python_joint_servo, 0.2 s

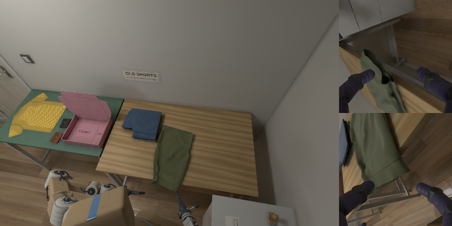R joints 26 52 -94 126 30 -38 -160, 319 -136 864, 64 49 -59, -29 -56 -78, 60, tips 0 -39 146, 0 38 147. L joints 37 57 -98 126 2 -29 23, 269 124 847, 38 -63 -68, -1 73 -69, 60, tips 0 39 146, 0 -38 147. Torso joints 557. Base. Camera 54 -229 2144, 55 24 -80, 34 -94 -5
right.servo_j([0.452, 0.912, -1.643, 2.194, 0.523, -0.668, -2.792])
right.gripper.move(0.060)
right.move_thumb(0.000, -0.039, 0.146)
right.move_index(0.000, 0.038, 0.147)
left.servo_j([0.652, 1.001, -1.708, 2.197, 0.041, -0.509, 0.398])
left.gripper.move(0.060)
left.move_thumb(0.000, 0.039, 0.146)
left.move_index(0.000, -0.038, 0.147)
torso.move(0.557)
base.move(0.000, 0.000, 0.000)

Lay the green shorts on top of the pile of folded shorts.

right.servo_j([0.364, 0.878, -1.647, 2.095, 0.648, -0.501, -2.809])
left.servo_j([0.511, 0.967, -1.697, 2.109, 0.277, -0.395, 0.325])
left.gripper.move(0.061)
left.move_index(0.000, -0.039, 0.147)
